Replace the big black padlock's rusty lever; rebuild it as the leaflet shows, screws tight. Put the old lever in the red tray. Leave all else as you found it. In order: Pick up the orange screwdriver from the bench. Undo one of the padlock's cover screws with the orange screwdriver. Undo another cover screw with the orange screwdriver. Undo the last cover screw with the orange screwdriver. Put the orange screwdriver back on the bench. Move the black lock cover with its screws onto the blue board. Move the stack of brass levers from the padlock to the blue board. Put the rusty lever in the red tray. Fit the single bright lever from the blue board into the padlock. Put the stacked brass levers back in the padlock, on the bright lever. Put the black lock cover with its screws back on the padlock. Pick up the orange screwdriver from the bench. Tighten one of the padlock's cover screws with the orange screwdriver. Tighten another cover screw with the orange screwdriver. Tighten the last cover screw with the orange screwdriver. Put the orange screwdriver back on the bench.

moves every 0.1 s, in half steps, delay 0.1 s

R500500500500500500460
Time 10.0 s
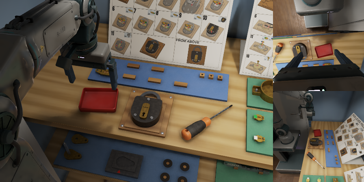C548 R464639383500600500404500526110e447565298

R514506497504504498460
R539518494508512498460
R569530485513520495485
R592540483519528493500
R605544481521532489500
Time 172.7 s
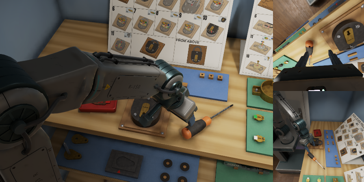C548 R528667372532591528435499576062e454565308

R543502478510524484500
hold
R503502501501502497500
hold
R500500500
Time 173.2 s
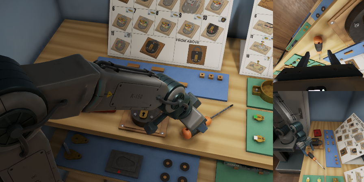C548 R534668369541587528444500583062e454565308

hold
hold
hold
R501520502
R502538504500502500500
R502546504
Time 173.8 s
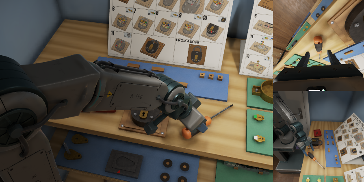C548 R534670369541587528444500583062e455565310

R499538503
R498534501
R500530500
R500520500
R500508500
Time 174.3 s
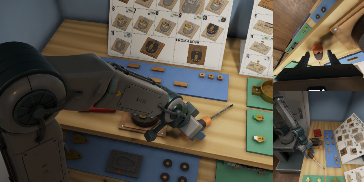C548 R534679369541587527445500583062e459566316

hold
hold
R500500500500500500460
R500500500500500500460
R500500500500500500460
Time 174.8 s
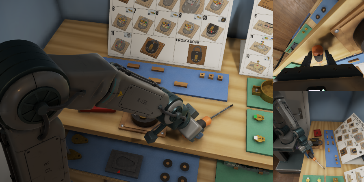C548 R534680370541587528445500583033e459566316

R500500500500500500490
R500498500500500500490
R500498500500500500490
hold
R502500499
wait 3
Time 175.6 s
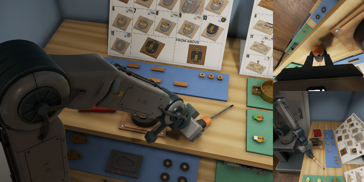C548 R534680369541587527445500583033e459566316

R500468500
R501440497498498501500
R506422486496488504500
R514428475491474509500
R522438464486456516500
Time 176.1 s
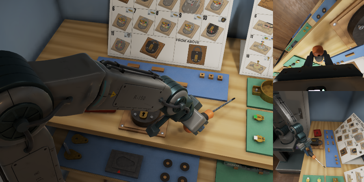C548 R536666367536589528438501578033e454565308

R527450455480442519500
R534458452477434521500
R541458452471428519500
R545454461465422515500
R548454480461416511500
